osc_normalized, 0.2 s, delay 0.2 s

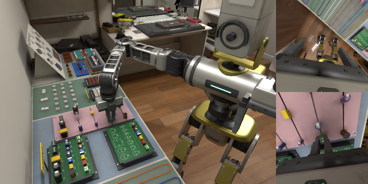R 315 -378 21, 0 0 -100, -91 41 0, 13. L 361 180 327, 0 0 -100, 0 -100 0, 110. Base. Camera 742 162 639, -62 -54 -57, -66 75 0

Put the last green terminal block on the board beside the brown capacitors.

[-0.031, 0.059, 0.051, 0.000, -0.001, 0.585, 0.99, 0.000, 0.000, 0.000, 0.000, 0.000, 0.000, -1.00, 0.000, 0.000, 0.000]
